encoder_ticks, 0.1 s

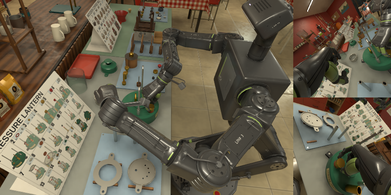R joints 82 22 -87 118 49 -75 63, 412 49 93, 2 1 -100, 81 58 2, 11, tips 1 28 124, 28 64 125, 7 45 70, -10 41 62, -21 40 56. L joints 92 53 -79 80 129 -59 -47, 563 191 245, 14 -35 -93, -37 85 -37, 28, tips 16 -17 107, 16 -76 108, 6 -44 74, -10 -40 66, -21 -39 59. Torso joints 344. Base. Camera 408 705 808, 3 -71 -71, -99 -9 5
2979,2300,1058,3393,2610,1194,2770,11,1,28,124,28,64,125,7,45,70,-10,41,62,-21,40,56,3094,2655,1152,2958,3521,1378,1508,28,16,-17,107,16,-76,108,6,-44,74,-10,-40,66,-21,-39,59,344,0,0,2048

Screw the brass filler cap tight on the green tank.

2980,2300,1058,3393,2610,1193,2771,0,16,37,121,20,56,121,7,45,70,-10,41,62,-21,40,56,3095,2655,1152,2958,3521,1378,1509,28,16,-17,107,16,-76,108,6,-44,74,-10,-40,66,-22,-39,60,344,0,0,2048
